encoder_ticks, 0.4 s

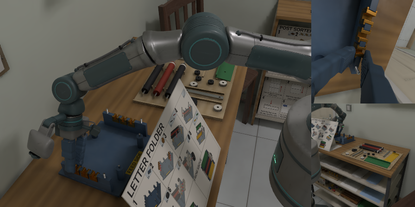R joints -17 70 48 25 59 7, 738 315 74, -3 37 -93, 5 93 37, 18. Torso joints 245. Base. Camera 275 760 816, 29 -70 -65, -93 -36 -3
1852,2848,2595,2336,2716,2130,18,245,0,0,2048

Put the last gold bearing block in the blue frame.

1850,2847,2599,2335,2707,2129,33,245,0,0,2048
